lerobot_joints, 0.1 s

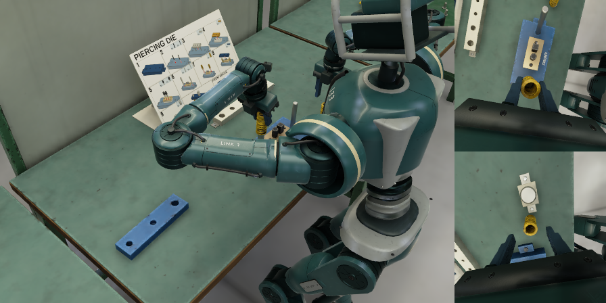R joints 79 81 -87 138 -96 86 -32, 298 -292 920, 0 0 -100, -100 1 0, 64. L joints 90 35 -83 124 -86 76 -1, 339 23 1000, 1 -34 -94, -100 1 -1, 32. Torso joints 385. Base. Camera -256 884 1834, 47 -56 -68, -76 -65 0
{"right_j1.pos": 79.5, "right_j2.pos": 81.1, "right_j3.pos": -86.6, "right_j4.pos": 137.7, "right_j5.pos": -96.4, "right_j6.pos": 86.3, "right_j7.pos": -32.4, "right_grip.pos": 58, "left_j1.pos": 90.1, "left_j2.pos": 35.3, "left_j3.pos": -82.7, "left_j4.pos": 124.4, "left_j5.pos": -85.8, "left_j6.pos": 76.0, "left_j7.pos": -1.3, "left_grip.pos": 29, "t1.pos": 384.6, "forward.pos": 0.0, "left.pos": 0.0, "turn_left.pos": 0.0}

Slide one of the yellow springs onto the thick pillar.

{"right_j1.pos": 79.5, "right_j2.pos": 81.0, "right_j3.pos": -86.6, "right_j4.pos": 137.7, "right_j5.pos": -96.4, "right_j6.pos": 86.3, "right_j7.pos": -32.4, "right_grip.pos": 58, "left_j1.pos": 88.4, "left_j2.pos": 35.5, "left_j3.pos": -84.0, "left_j4.pos": 124.7, "left_j5.pos": -88.2, "left_j6.pos": 74.8, "left_j7.pos": -1.4, "left_grip.pos": 22, "t1.pos": 384.6, "forward.pos": -0.2, "left.pos": -0.1, "turn_left.pos": 0.0}
